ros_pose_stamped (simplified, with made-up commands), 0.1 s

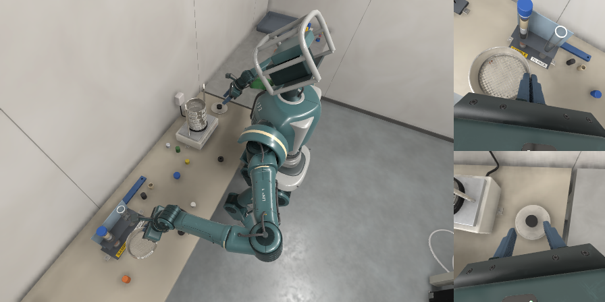R 423 -294 91, 53 22 -82, 35 -94 -2, 56. L 331 582 188, 54 15 -83, 25 -97 -1, 3. Base. Camera -27 731 1085, 22 -55 -81, -90 -43 4
right_pose: {position: {x: 0.4225, y: -0.2937, z: 0.0912}, orientation: {x: -0.939, y: -0.167, z: -0.294, w: 0.062}}
right_gripper: {position: 0.0562}
left_pose: {position: {x: 0.3308, y: 0.5825, z: 0.1884}, orientation: {x: -0.948, y: -0.121, z: -0.291, w: 0.042}}
left_gripper: {position: 0.0035}
base: {forward: 0.0000, left: 0.0000, turn_left: 0.000}

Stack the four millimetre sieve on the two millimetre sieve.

right_pose: {position: {x: 0.4228, y: -0.2957, z: 0.0886}, orientation: {x: -0.939, y: -0.167, z: -0.295, w: 0.062}}
left_pose: {position: {x: 0.3431, y: 0.5688, z: 0.2411}, orientation: {x: -0.951, y: -0.099, z: -0.292, w: 0.038}}
left_gripper: {position: 0.0000}
base: {forward: 0.0000, left: 0.0001, turn_left: 0.000}
